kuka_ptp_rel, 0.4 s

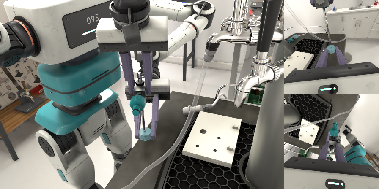R joints 135 34 -119 95 -41 83 108, 417 -127 1127, -13 20 -97, -86 -52 1, 26. L joints 81 30 -108 127 3 -42 -100, 407 -112 971, 47 -78 -42, -86 -52 0, 32. Torso joints 379. Base. Camera 729 -500 1417, -54 65 -54, 80 60 -7

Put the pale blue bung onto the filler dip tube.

R: PTP_REL {A1 -0.07, A2 -0.13, A3 0.04, A4 -0.20, A5 0.05, A6 0.04, A7 -0.04}
R: GRIP(0.0)
L: PTP_REL {A1 0.79, A2 -1.51, A3 0.40, A4 -1.44, A5 1.38, A6 0.20, A7 0.00}
L: GRIP(21.7)
